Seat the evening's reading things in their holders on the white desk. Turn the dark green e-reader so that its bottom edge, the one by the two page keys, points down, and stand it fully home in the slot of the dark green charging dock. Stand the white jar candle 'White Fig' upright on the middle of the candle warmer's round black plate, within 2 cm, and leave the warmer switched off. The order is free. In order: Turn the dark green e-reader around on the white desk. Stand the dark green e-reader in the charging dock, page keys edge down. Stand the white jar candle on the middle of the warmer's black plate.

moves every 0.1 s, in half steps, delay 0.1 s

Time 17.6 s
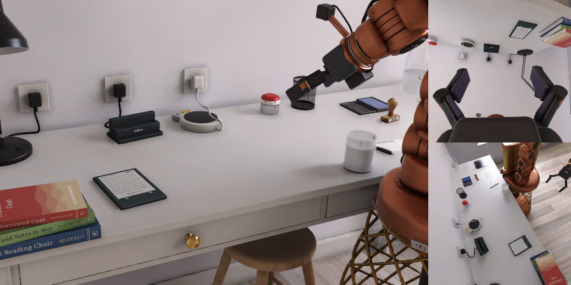C523 R543575501450568554431507428096e626515489

hold
R488492507496502500500
R470478517489506500500
R448478530482512499500
R428490541476514499500
R416510548476516499500
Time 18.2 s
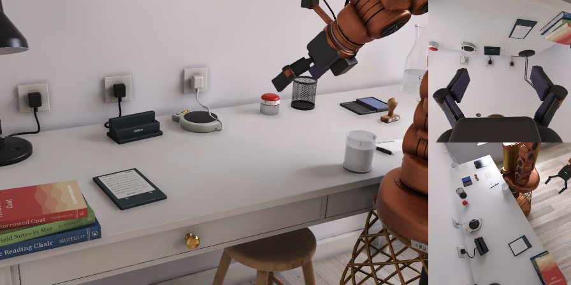C523 R536572505454573551427501432096e620511493

R415530550476516499500
R416548548478516500500
R420556548478516500500
R422558543478516498500
R424560542478516498500
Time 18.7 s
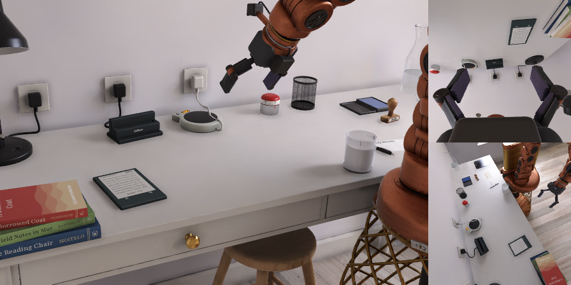C523 R514581517463583541417490445096e594508504

R424566542480516498500
R426566541480516498500
R427570539480518498500
R430570540480518498500
R432574539479518496500
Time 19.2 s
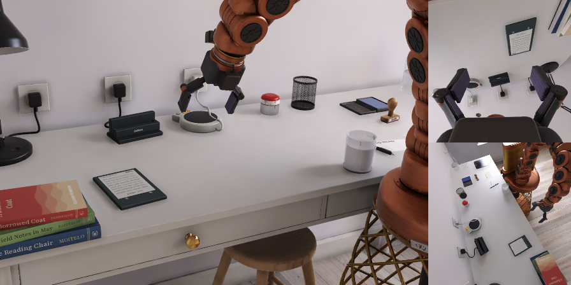C523 R494598528472591529409484462096e568514517

R431574537481518495500
R435578536482518494500
R436580535482520494500
R438580532482520494500
R441584531482520494500
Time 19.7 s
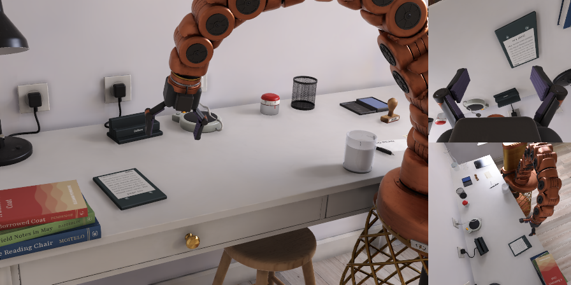C523 R477618538482597517403485482096e543527531

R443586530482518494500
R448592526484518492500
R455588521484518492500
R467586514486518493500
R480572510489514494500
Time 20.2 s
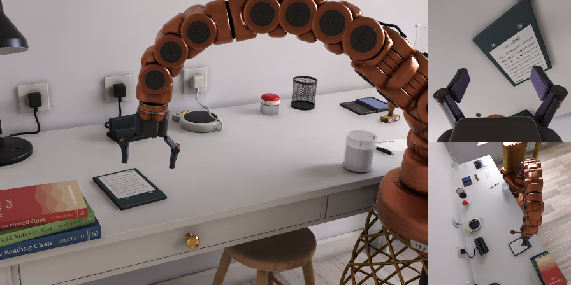C523 R464640546492600505400492501096e523548541

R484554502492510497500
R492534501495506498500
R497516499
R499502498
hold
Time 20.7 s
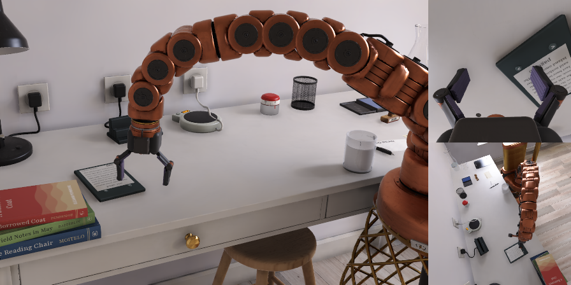C523 R461650547495600500400495508096e517560545

hold
hold
R490484506
R478470515
R460472529
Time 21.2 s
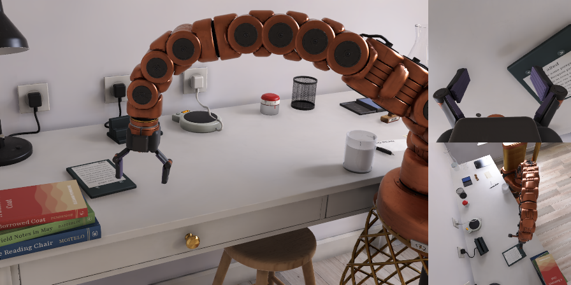C523 R458646549495600500400495508096e516559545

R447486539e462542524
R443504541e458560530
R451518538e464572528
R462526524501500502500e473562524
R479530517e484544519
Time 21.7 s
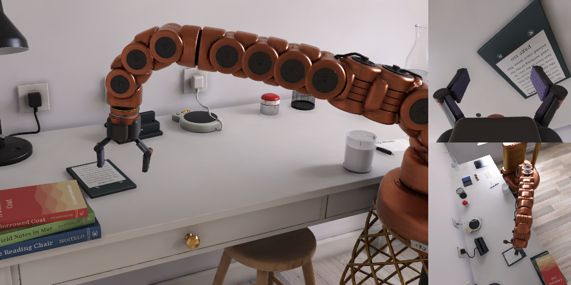C523 R447647557496600500400496507096e508571550

R490520508
hold
hold
hold
hold
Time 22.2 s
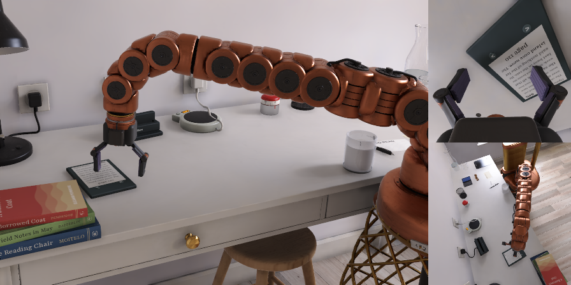C523 R445650558495600500400495508096e506577552

R491502504
R484506509
R490516506
R496522502
R499522498
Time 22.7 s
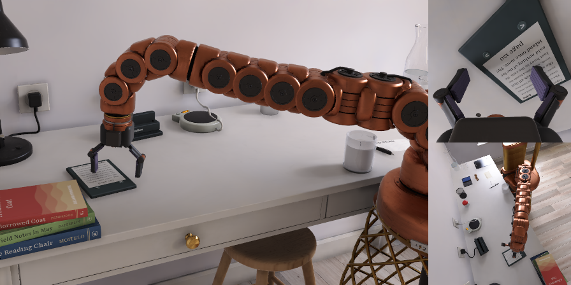C523 R443652560495600500400495508096e504583553

R500520500
R500512500
hold
hold
hold
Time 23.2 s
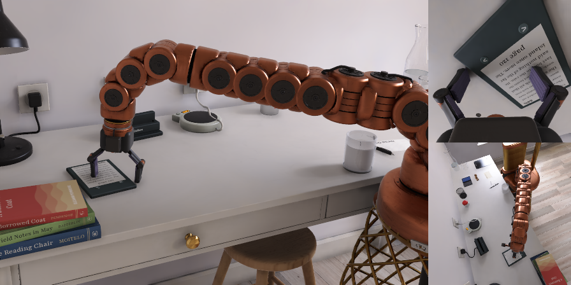C523 R442655560494600500400494508096e504584553

R509506496498504496500
R520506492500514496500
R531506485500526496500
R539506480498534496500
R543506478498538496500
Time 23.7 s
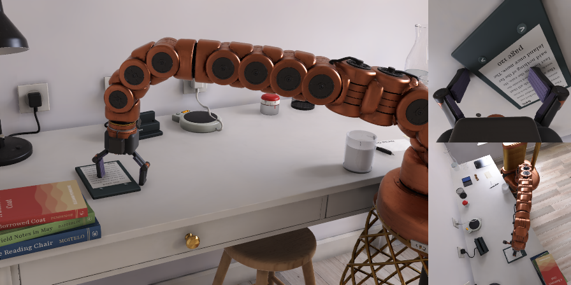C523 R447655557495600501402495520096e506578551

R542506476498538496500
R539506475499538498500
R540506477498540496500
R540508477498540496500
R539508480498538496500
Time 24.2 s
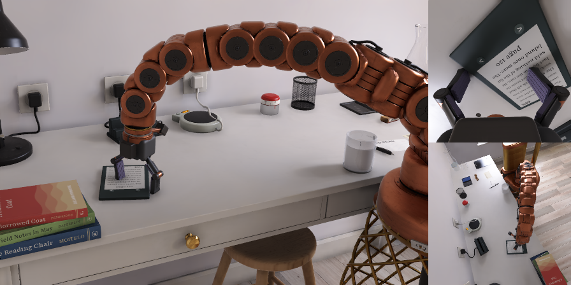C523 R458655551495600503417495556096e514564546

R538508476498538496500
R538506476498538496500
R539508475498540496500
R537508478497540497500
R537506478497538497500
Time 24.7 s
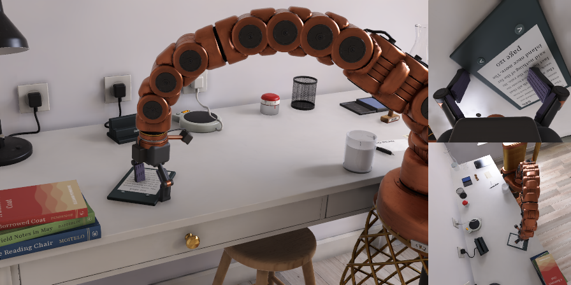C523 R466655545496600504438494578096e518559543

R537506478497538497500
R538508478497540497500
R535508479497540497500
R533508480497538497500
R537506478497538497500
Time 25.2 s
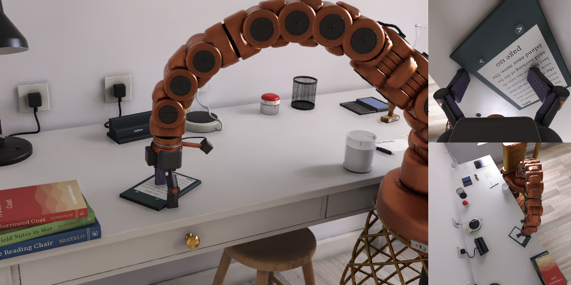C523 R476655539498600505471494596096e523554538

R537506478495540498500
R535506481495540498500
R536508483497540497500
R537508480497540499500
R537506480496540500500
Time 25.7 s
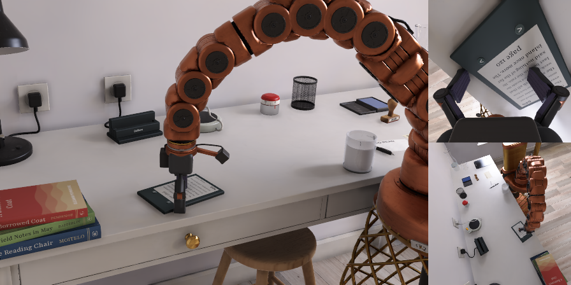C523 R485655535500600505503495600096e527551535

R536506483496540500500
R538506482497540499500
R540506481497540499500
R538506482496540500500
R539506484496538500500
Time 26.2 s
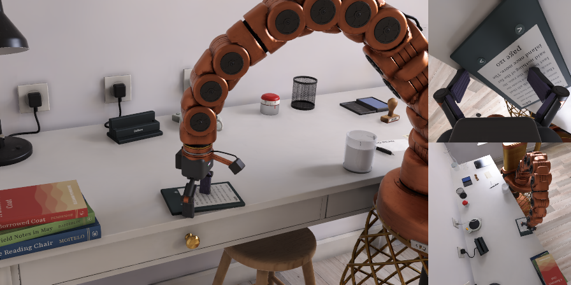C523 R494655530501600505537495593096e532547530

R535506486498534501500
R530506488498528501500
R518506491496520500500
R509506496
hold
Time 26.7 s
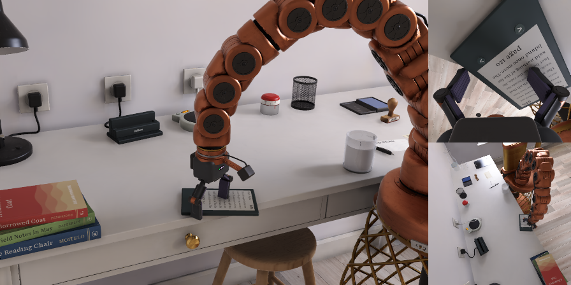C523 R501655527503600504558496581096e537545527

hold
R501482497503498501497
R502464495512494502490
R507466486528484504500
R511484480545476503488
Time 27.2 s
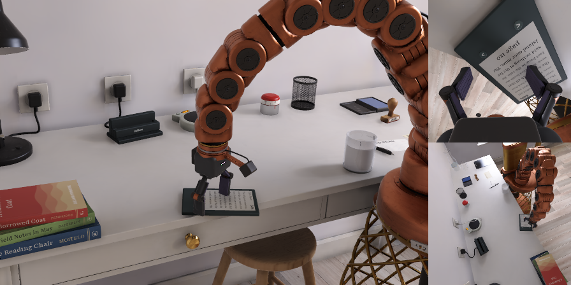C523 R502650527502600510556491583086e539543524

R520494475555472501500
R526496474558470500484
R534498473559470495500
R539500473558470493485
R544504475559472491500
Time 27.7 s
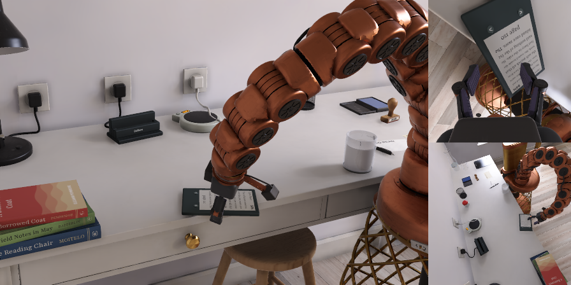C523 R508649520493583555533450580066e553552489

R547508476558474489484
R547512478559476486500e548584422
R547510478559476486488e534582425
R544512482559478486500e527590435
R538514487560480488500e520600444
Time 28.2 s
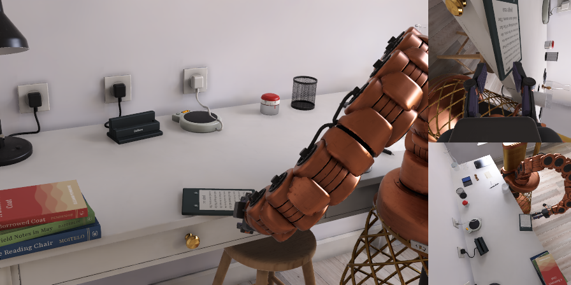C523 R522651514481541589509410543042e570578462

R529518492556484490500e508600458
R521516498551488492500e499594470
R513512501541490494500
R507510501531494496500
R503506501516498498500
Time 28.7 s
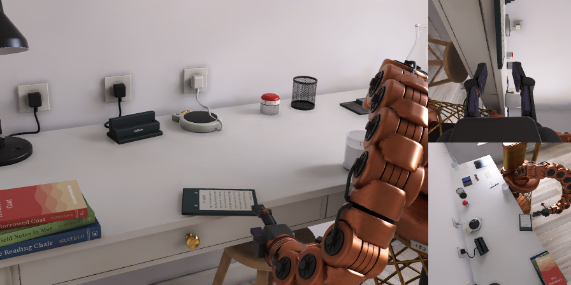C523 R527654513471506596500400506042e571597455

R501504502506500500500
hold
hold
hold
R493500520
R486500540500500500492
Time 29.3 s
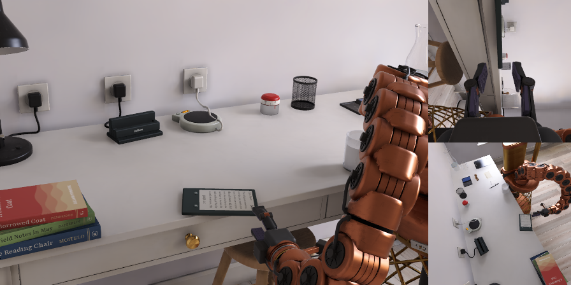C523 R527655513471501596499400501042e571602455

R485498552
R485498554500500500489
R488500548
R489500537
R495500519
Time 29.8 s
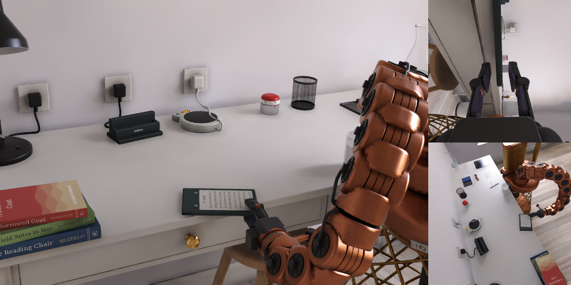C523 R523655525471501596500400501030e567601460

hold
hold
R500502500500500500470
hold
hold
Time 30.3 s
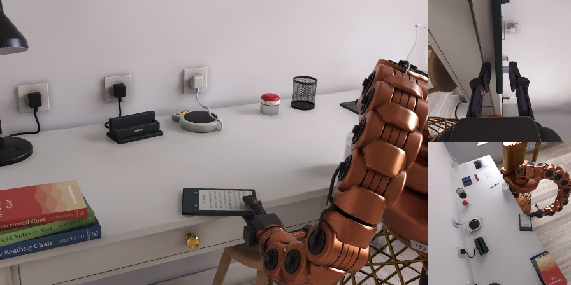C523 R522655527471501596500400501025e567602461

hold
hold
hold
hold
hold
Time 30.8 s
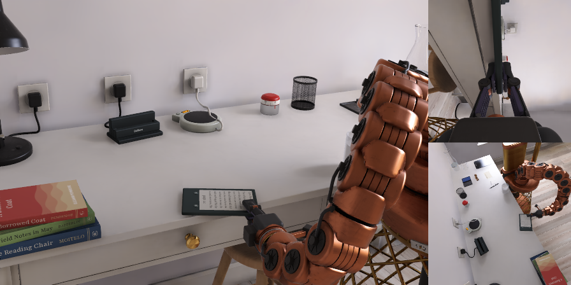C523 R522655527471501596500400501009e567602461

hold
hold
R500474500499498498500
R496446502498496494500e525448487
R490424506495486487500e539422484
R482420508492478480500
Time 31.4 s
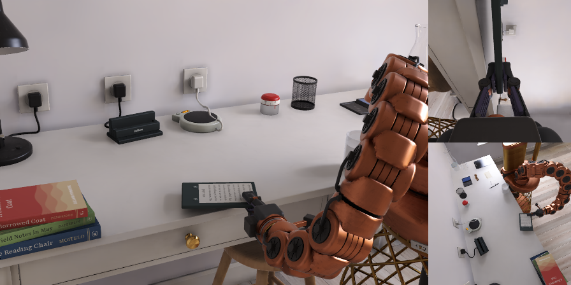C523 R521646528467505594494400503009e572592459

R477418514492472475500
R469422526490470472500
R464426534490468472500
R461428542492468471500
R458430550494466470500
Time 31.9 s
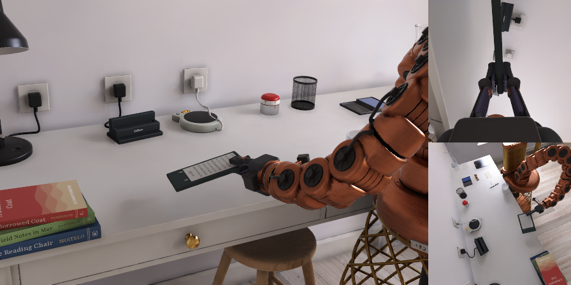C523 R514629534448522583470405507009e583573464

R454434562493464468500
R450436568495460467500
R452442572498460468500
R455450568499462472500
R458454567503464475500
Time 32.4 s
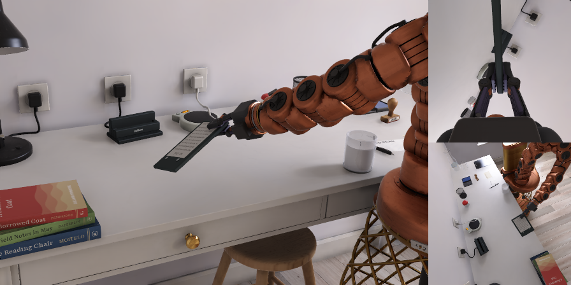C523 R502613550434544561442419497009e585552484

R463462563504466479500
R466468559505468481500
R465472558506470482500e469498552
R466470559507468484500e463494558
R463472558510466487500e461492564
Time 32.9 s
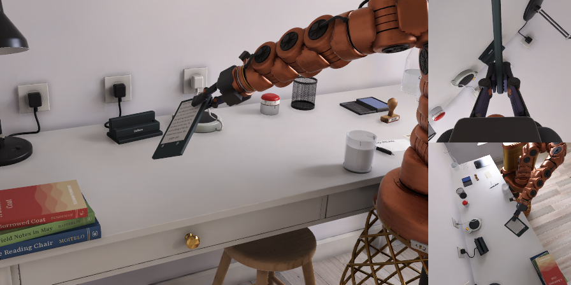C523 R491604567429557540431433473009e576543505

R464474560510466487500e459482573
R463474563513464488500e457476585
R461474564513462490500e459470595
R462476570515458494500e462464613
R455474575518454497500e464458634
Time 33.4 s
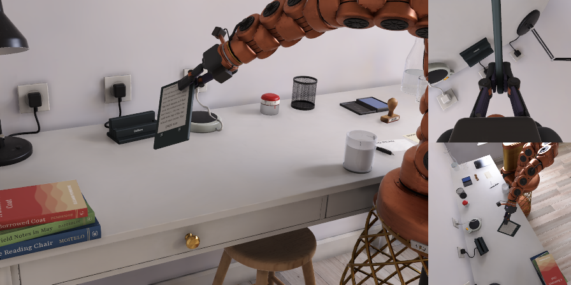C523 R483599582426563525435444448009e568537523

R456476581522452500500e469464645
R458478576521454504500e474484630
R464482571520458507500e478500615
R464486565519456509500e481512612
R465490568521456513500e483518622
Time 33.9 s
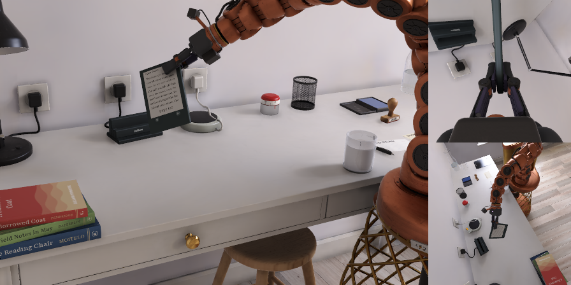C523 R472595600420560505462457418009e560530555

R465490568520454518500
R467496568519456520500
R472496563518458523500
R474498558517462525500
R476502553515464526500
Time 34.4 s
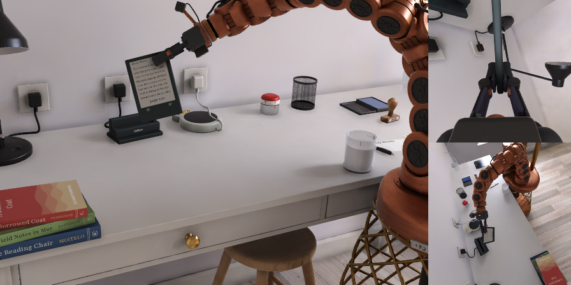C523 R463594616415549482503470405009e557537587

R480504551515466526500
R484508545511468528500
R486508540509470527500
R486510538509474527500e504570598
R489510537507474527500e499570591
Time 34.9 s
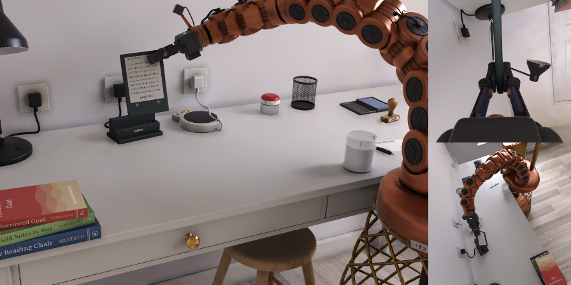C523 R458596627414533461536484408009e558553616

R488516533506476526500e494582585
R491520536505480524500e493586572
R491522530504482524500e488592561
R489530526502486516500e485590547
R488536524501494508500
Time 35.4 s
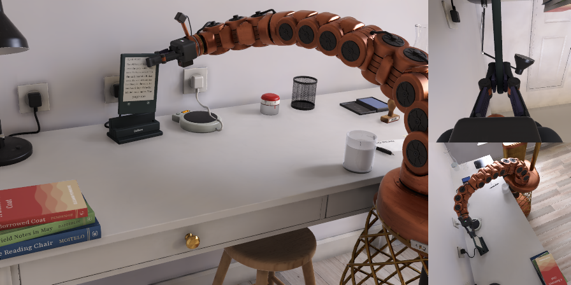C523 R456601636418518446555499416009e556574637

R490526513
R496512506
hold
hold
hold
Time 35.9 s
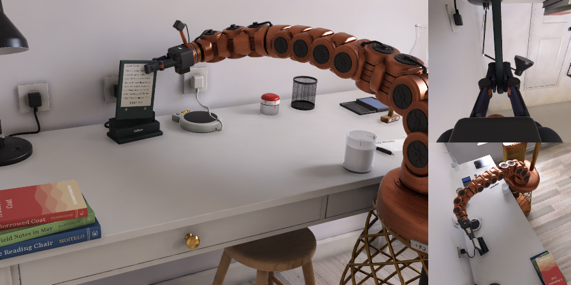C523 R454606638418516445556500417009e555585641

hold
R499496498
hold
hold
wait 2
R498502501499498503500
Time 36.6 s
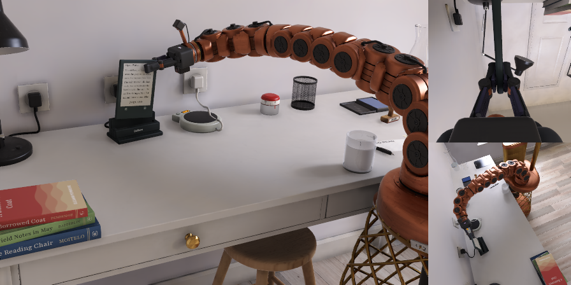C523 R454605638418516445556500417009e554584641

R495506504
R493508505
R493508505500500500500
R495510504
R499510503
